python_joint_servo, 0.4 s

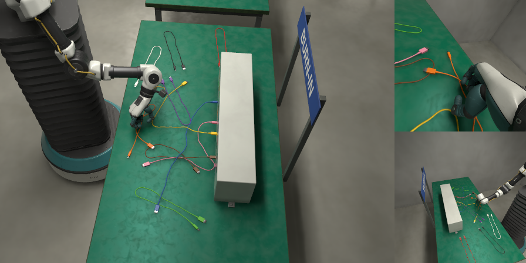R joints 13 18 69 -13 -108 154, 330 -488 29, 11 -27 -96, -93 -37 0, 16, tips 17 24 106, 17 67 107, 7 44 74, -10 40 66, -22 39 60. Torso joints 439. Base. Camera 272 -1454 1344, 17 55 -82, 97 -25 3
arm.servo_j([0.220, 0.316, 1.196, -0.234, -1.882, 2.696])
arm.gripper.move(0.016)
arm.move_thumb(0.017, 0.024, 0.106)
arm.move_index(0.017, 0.067, 0.107)
arm.move_middle(0.007, 0.044, 0.074)
arm.move_ring(-0.010, 0.040, 0.066)
arm.move_little(-0.022, 0.039, 0.060)
torso.move(0.439)
base.move(0.000, 0.000, 0.000)

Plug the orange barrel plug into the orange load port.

arm.servo_j([0.223, 0.316, 1.189, -0.234, -1.878, 2.694])
arm.move_thumb(0.017, 0.025, 0.106)
arm.move_index(0.017, 0.070, 0.107)
arm.move_middle(0.007, 0.044, 0.073)
arm.move_ring(-0.010, 0.040, 0.067)
arm.move_little(-0.021, 0.039, 0.059)
base.move(0.003, -0.001, -0.019)
